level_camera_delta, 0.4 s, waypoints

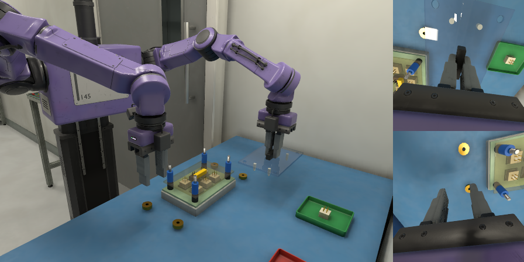R -98 320 559, -1 100 0, 64 0 77, 42. L 226 327 713, 0 100 0, 77 0 -64, 13. Base. Camera 457, 0 35 94, 100 -1 0

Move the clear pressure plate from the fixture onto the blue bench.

R500500500500500500500 L499570500500500500487 B500500500
